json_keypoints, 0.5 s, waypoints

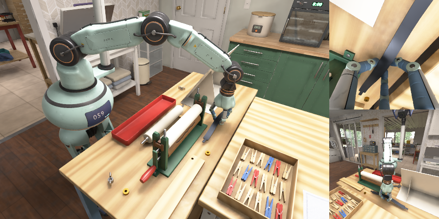R 587 311 34, -1 -1 -100, 100 0 -1, 23, tips 0 -21 147, 16 10 146, -16 10 146. Base. Camera 754 -429 598, -45 68 -58, 83 56 2
{"arm": {"points": [588.2, 312.2, 153.8, 565.4, 311.3, 34.0, 608.8, 311.1, 33.6], "thumb": [0.0, -21.0, 146.6], "index": [16.4, 10.2, 146.0], "middle": [-15.7, 10.2, 145.7]}, "base": [0.0, 0.0, 0.000]}

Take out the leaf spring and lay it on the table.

{"arm": {"points": [588.2, 311.0, 138.0, 559.6, 310.5, 18.2, 615.6, 310.3, 17.9], "thumb": [0.0, -28.0, 146.6], "index": [24.4, 14.2, 147.0], "middle": [-23.7, 14.2, 146.7]}, "base": [-0.2, -0.1, 0.000]}
